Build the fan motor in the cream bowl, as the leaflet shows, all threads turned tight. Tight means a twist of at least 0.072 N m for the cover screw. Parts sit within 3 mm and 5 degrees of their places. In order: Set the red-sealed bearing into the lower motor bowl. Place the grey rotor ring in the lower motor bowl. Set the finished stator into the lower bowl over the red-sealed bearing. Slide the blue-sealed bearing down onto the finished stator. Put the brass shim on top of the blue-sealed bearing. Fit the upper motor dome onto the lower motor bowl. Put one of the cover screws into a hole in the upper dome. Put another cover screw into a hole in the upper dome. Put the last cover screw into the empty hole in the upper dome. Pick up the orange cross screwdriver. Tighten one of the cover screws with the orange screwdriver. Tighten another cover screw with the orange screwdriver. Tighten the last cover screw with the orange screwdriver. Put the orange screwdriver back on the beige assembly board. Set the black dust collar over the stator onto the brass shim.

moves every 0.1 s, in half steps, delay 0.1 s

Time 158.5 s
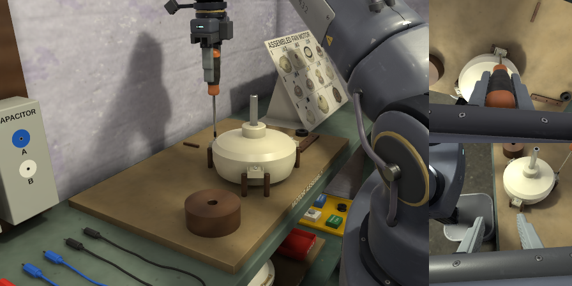C521 R572535476461571442417500556047e629460447 L499547461500600500528500596029e524482387

L499498494500386500500
L501496495500388500500
L501498495500388500500
L501498495501394502500
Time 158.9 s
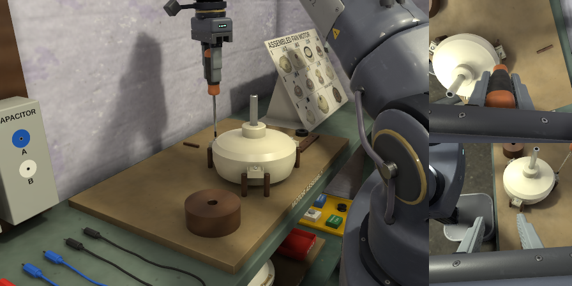C521 R572535476461571442417500556047e629460447 L499547461500600500440500580029e528481388

L501498495501432502500
L502498496500474500500
hold
L501498497
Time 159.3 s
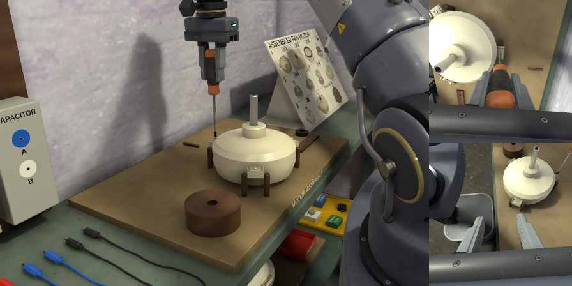C521 R572535476461571442417500556047e629460447 L499547460500600500418500558029e530481388

hold
L500500496
L500502496
L501508497
L501512497500502500500
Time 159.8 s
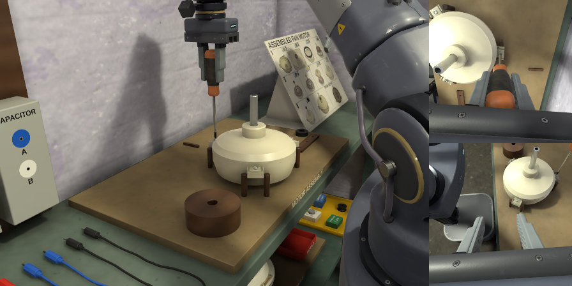C521 R572535476461571442417500556047e629460447 L499548460500600500419500558029e529481388

L501508497500514500500
L499506498500534500500
L499506498500568500500
L499506498500598500500
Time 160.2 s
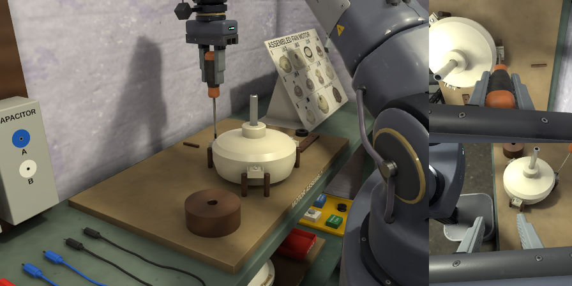C521 R572535476461571442417499556047e629460447 L499548461500600500436500577029e528481388

L499506498500612500500
L498506501500612500500
L500506500500612500500
L500506500500614500500
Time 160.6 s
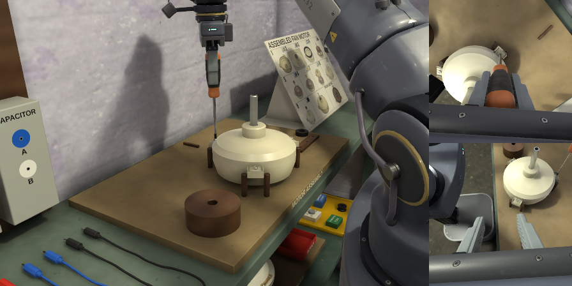C521 R572535476461571442417499556047e629460447 L499548461500600500512500599029e524482387

L502506499500616500500
L502506499500612500500
L502506499500614500500
L502506499500616500500
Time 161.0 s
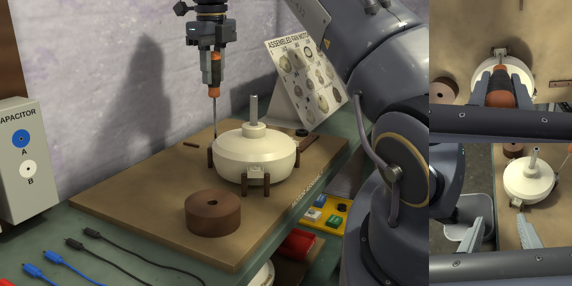C521 R572535476461571442417499556047e629460447 L500548462500600500582500557029e521483386

L503506498502614499500
L503506498502614499500
L503506498500612500500
L503506498500614500500
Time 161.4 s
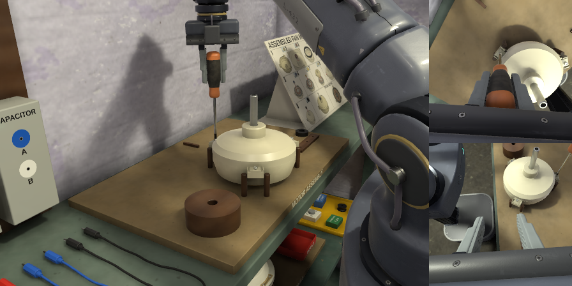C521 R572535476461571442417499556047e629460447 L500548462500600500598500479029e518484385

L504506495502616499500
L503506494502614499500
L501506495502612499500
L501506495499614498500e476516495
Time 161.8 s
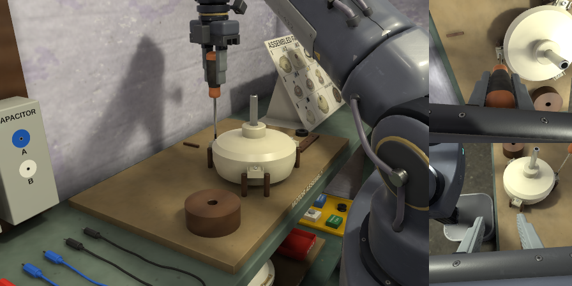C521 R572535476461571442417499556047e629460447 L501548461499600500550500413029e515485384

L501506495500614500500
L501506495500616500500
L499506494499614498500
L499506494499606498500
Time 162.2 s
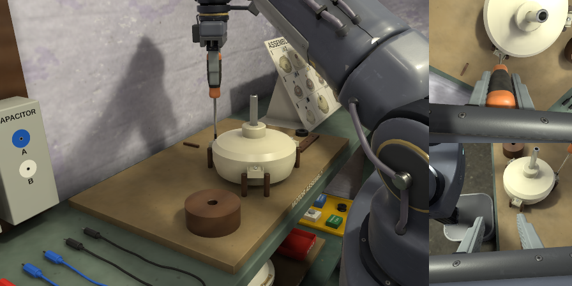C521 R572535476461571442417499556047e629460447 L501548461499600500469500405029e511487383

L500500496502568499500
L501494495500524500500
L501492497500490500500
L501492497500466500500
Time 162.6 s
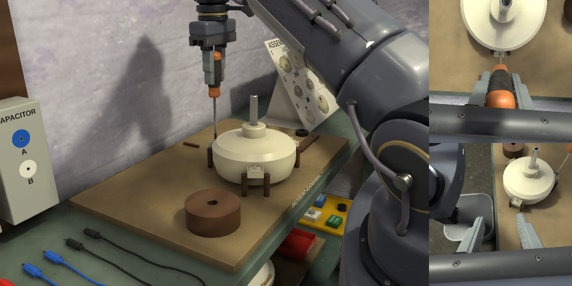C521 R572535476461571442417500556047e629460447 L500548460500600500446500416029e510487382

L502494499500432500500
L503494501500404500500
L503496501500392500500
L500496500500390500500
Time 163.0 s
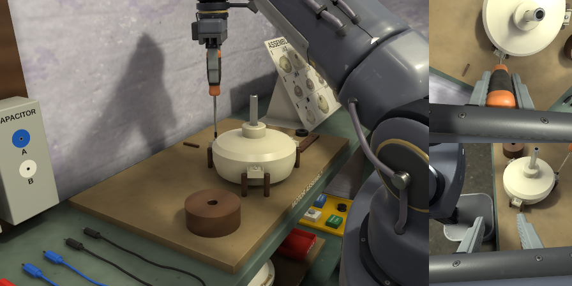C521 R572535476461571442417500556047e629460447 L501547461500600500506500400029e513486383

L500496500500388500500
L499498498500388500500
L500500500501386502500
L499498498501386502500
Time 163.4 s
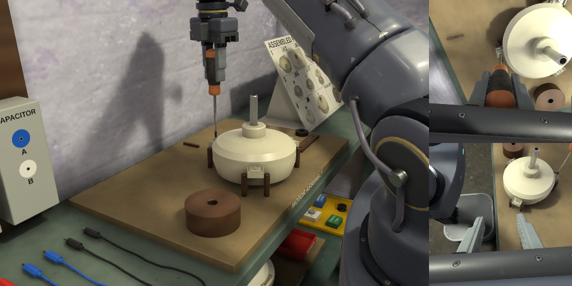C521 R572535476461571442417500556047e629460447 L500547462500600500578500437029e516485385

L499498498502390499500
L496498498502386499500
L496498498500386500500
L498496497500388500500
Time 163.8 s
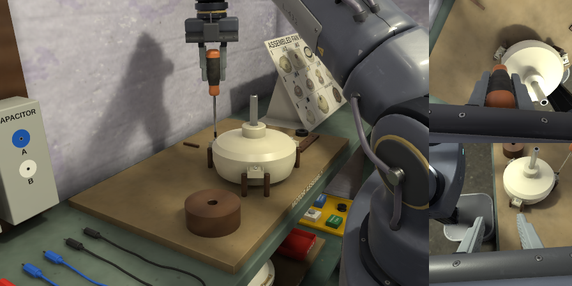C521 R572535476461571442417500556047e629460447 L500547462500600500599500514029e519484386

L498498497500386500500
L497498495500386500500
L499498494500388500500
L499498494500386500500
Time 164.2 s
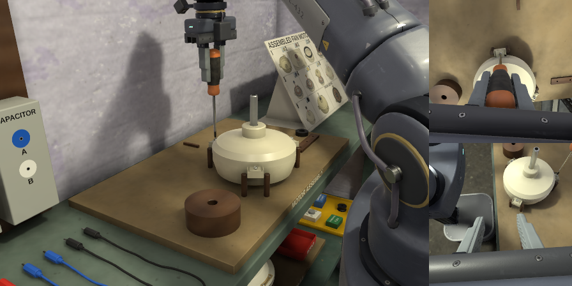C521 R572535476461571442417500556047e629460447 L499547462500600500556500583029e522483387

L499498494500386500500
L501498495500388500500
L500498493501386502500
L500498493501386502500
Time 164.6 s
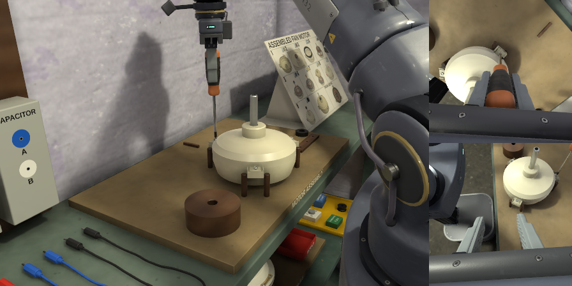C521 R572535476461571442417500556047e629460447 L499547461500600500476500597029e526482387

L501498495500390500500e510500501
L501498495502394499500
L501498495502432499500
L502496496500474500500
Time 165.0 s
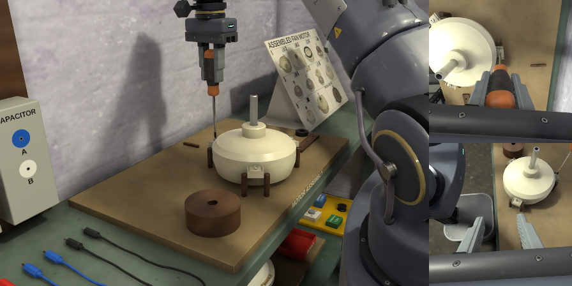C521 R572535476461571442417500556047e629460447 L499547460500600500420500559029e528481387

hold
hold
L500500496
L500504496
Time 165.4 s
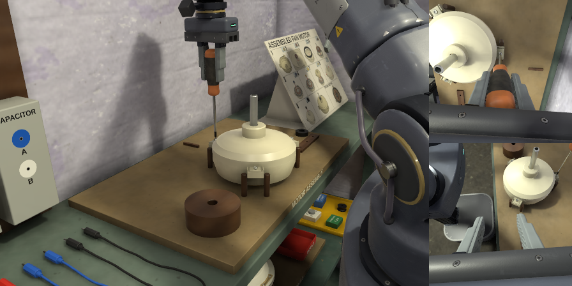C521 R572535476461571442417500556047e629460447 L499547460500600500419500558029e528481388

L499508498
L501512497500502500500
L501508497500514500500
L501506497501534502500
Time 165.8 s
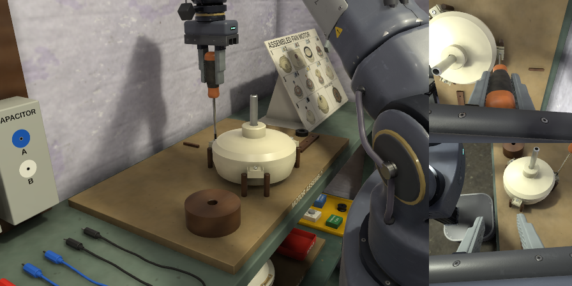C521 R572535476461571442417499556047e629460447 L499548460500600500421500561029e528481388

L499506498500568500500
L497506499500596500500
L498506501500610500500
L498506501500614500500
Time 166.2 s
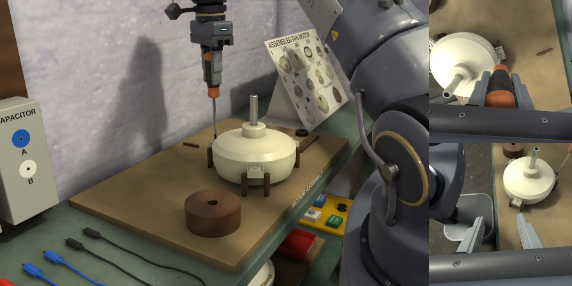C521 R572535476461571442417499556047e629460447 L499548461500600500471500596029e525482387

L500506500500616500500
L500506500500614500500
L502506499501616502500
L502506499501614502500
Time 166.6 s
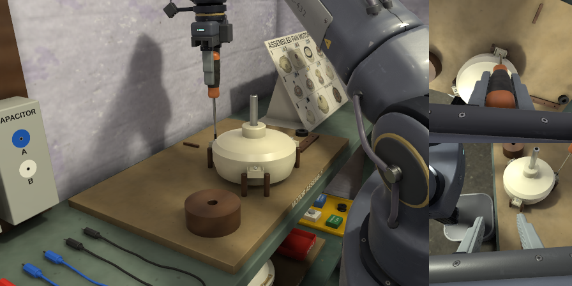C521 R572535476461571442417499556047e629460447 L499548461500600500552500586029e522483386

L502506499500614500500
L502506499500614500500
L503506498500616500500
L503506498500612500500
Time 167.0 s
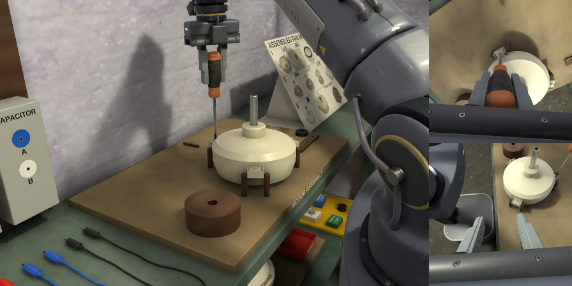C521 R572535476461571442417499556047e629460447 L500548462500600500598500519029e519484386

L503506498500614500500
L502506496500614500500
L502506496502614499500
L503506494502616499500
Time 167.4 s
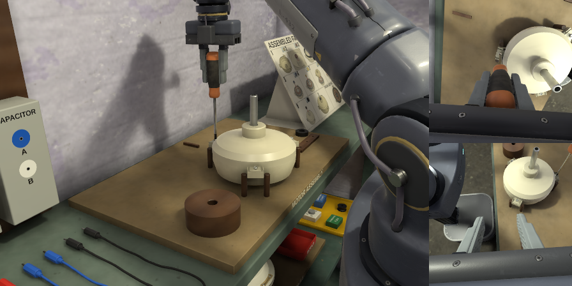C521 R572535476461571442417499556047e629460447 L500548461500600500580500440029e516485385

L503506494500614500500
L501506495500616500500
L501506495500614500500
L500506493500616500500
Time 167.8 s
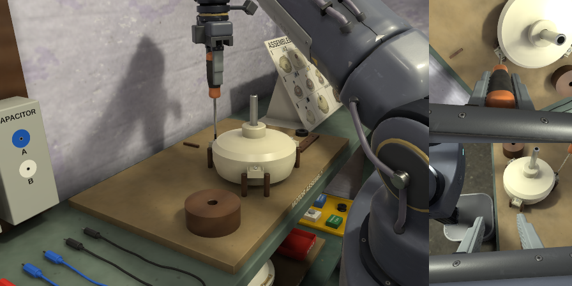C521 R572535476461571442417499556047e629460447 L501548461500600500511500401029e513486383

L499506494500614500500
L499506494500604500500
L500500496500568500500
L501494497500524500500
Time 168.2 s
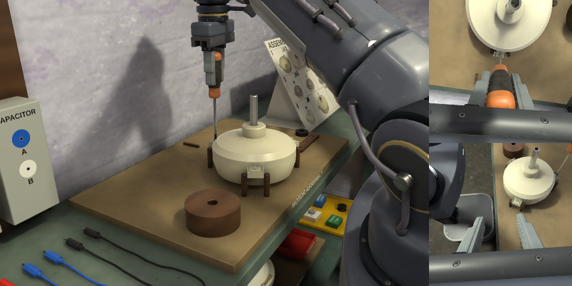C521 R572535476461571442417500556047e629460447 L500548460500600500444500417029e510487382

L501492497500490500500
L501492497500466500500
L503494498500434500500
L503496501500404500500e507500505
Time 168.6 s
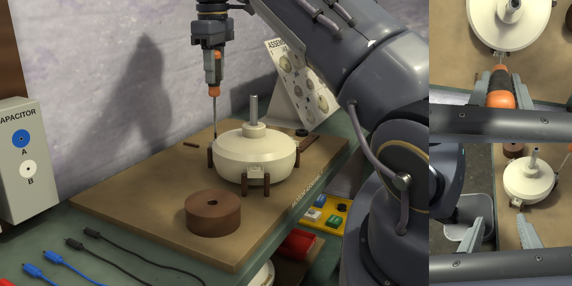C521 R572535476461571442417500556047e629460447 L501547460500600500466500406029e511487383

L501496502502392499500
L500496500500386500500
L500496500500386500500
L500498500500386500500
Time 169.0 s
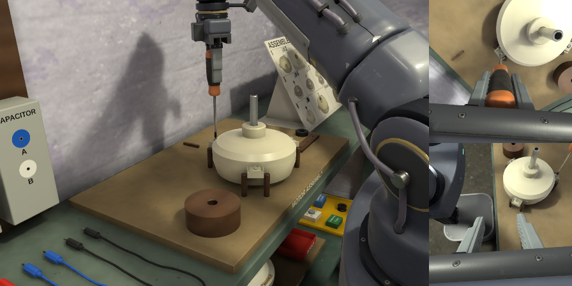C521 R572535476461571442417500556047e629460447 L501547461500600500536500407029e513486383

L497498499500388500500
L499498498500388500500
L499498498500388500500
L498498497500386500500
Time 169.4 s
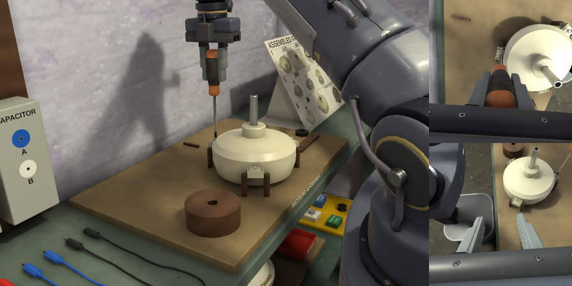C521 R572535476461571442417500556047e629460447 L500547462500600500596500474029e517485385

L497498499500388500500
L496498498500386500500
L498498497500386500500
L499498494501388502500
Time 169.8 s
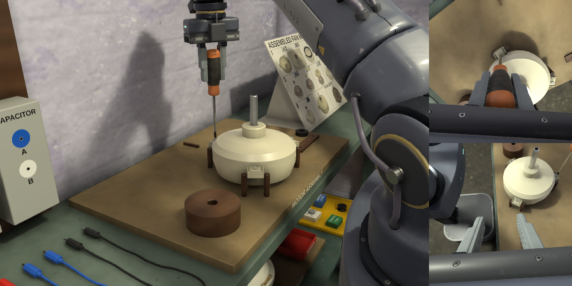C521 R572535476461571442417500556047e629460447 L499547462500600500585500553029e520484386

L499498494501386502500
L499498494500386500500
L499496494502386499500
L499498494500388500500
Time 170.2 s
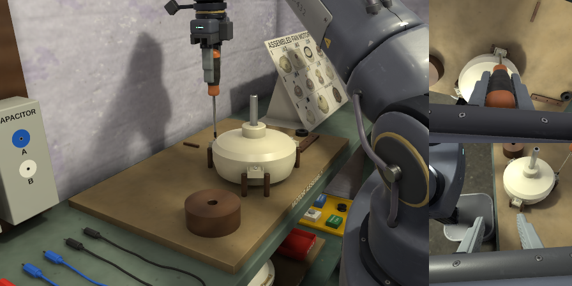C521 R572535476461571442417500556047e629460447 L499547461500600500518500598029e523482386

L500498493500386500500
L500498493500388500500
L500496493501386502500
L501498495500396500500
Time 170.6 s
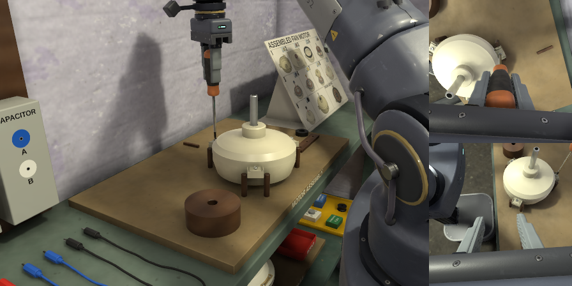C521 R572535476461571442417500556047e629460447 L499547460500600500439500579029e527481387

L502498496500434500500
L502498496500474500500
hold
hold
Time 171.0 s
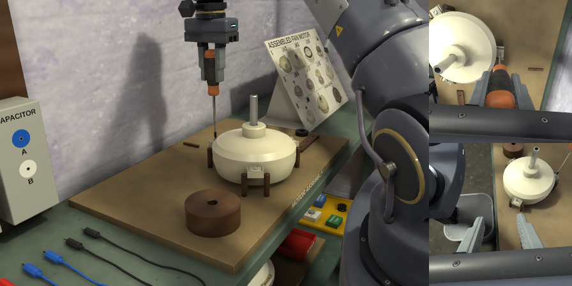C521 R572535476461571442417500556047e629460447 L499547460500600500418500558029e528481388

L501500497
L499502498
L500508496
L500512496500502500500
L501508497501514502500
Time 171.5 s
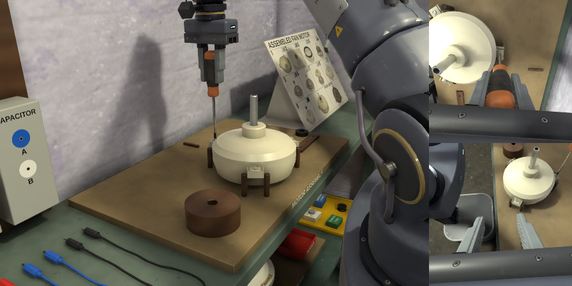C521 R572535476461571442417500556047e629460447 L499548460500600500419500558029e528481388

L499506498500534500500
L497506499500568500500
L497506499500598500500
L498506501500610500500
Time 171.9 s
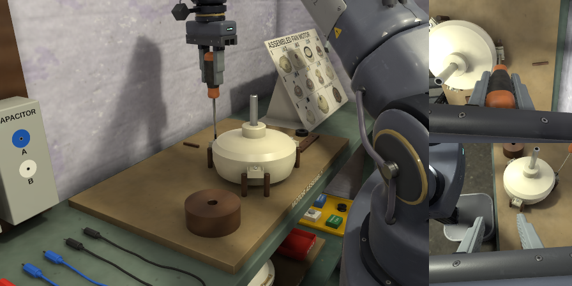C521 R572535476461571442417500556047e629460447 L499548461500600500445500583029e526482387

L498506501500612500500
L500506500501614502500
L500506500501614502500
L501506502500614500500
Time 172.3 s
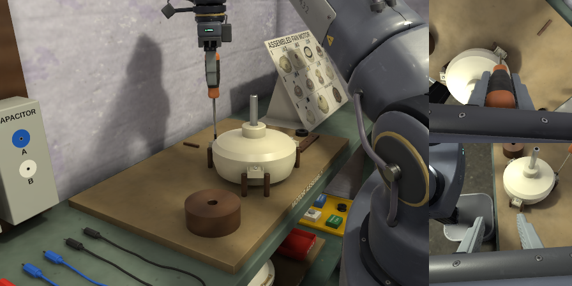C521 R572535476461571442417499556047e629460447 L499548461500600500523500597029e523483387

L501506502500616500500
L502506499500614500500
L503506498503612501500
L503506498503612501500
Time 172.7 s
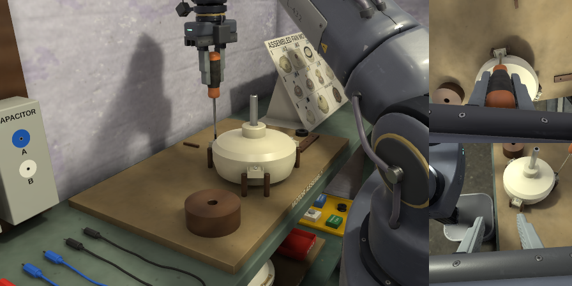C521 R572535476461571442417499556047e629460447 L500548462500600499588500548029e520484386

L503506498500614500500e478512494
L503506498500616500500
L502506496500614500500
L502506496502616499500
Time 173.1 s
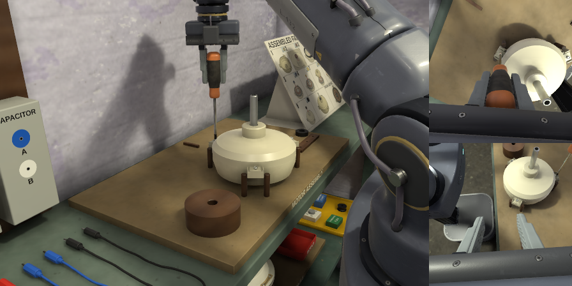C521 R572535476461571442417500556047e629460447 L500548462500600500595500468029e516486385

L502506496502612499500
L501506495500616500500
L501506495500616500500
L501506495502616499500
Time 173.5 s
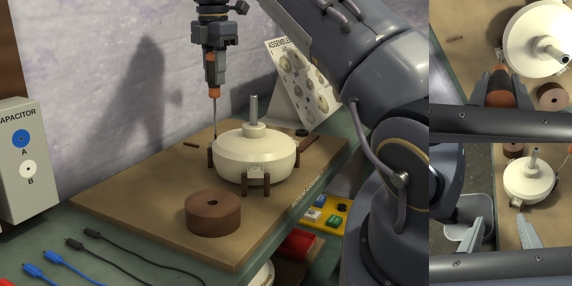C521 R572535476461571442417499556047e629460447 L501548461500600500550500413029e514486384

L500506493502614499500
L500506493500614500500
L500506496500606500500
L500500496500568500500
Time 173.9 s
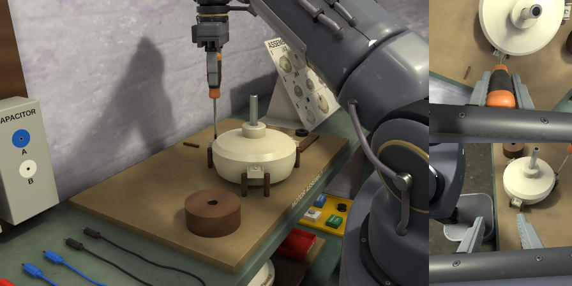C521 R572535476461571442417499556047e629460447 L501549460500600500460500408029e510488382

L500494496500524500500
L501492497502490499500
L501490497500466500500
L502494499500432500500
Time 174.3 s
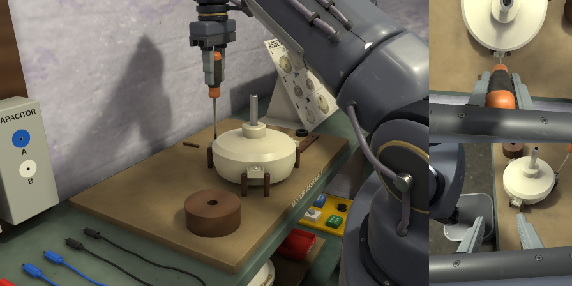C521 R572535476461571442417500556047e629460447 L500548460500600500449500414029e510488382

L503496501500404500500
L503496501500392500500
L500496500500388500500
L500496500500386500500
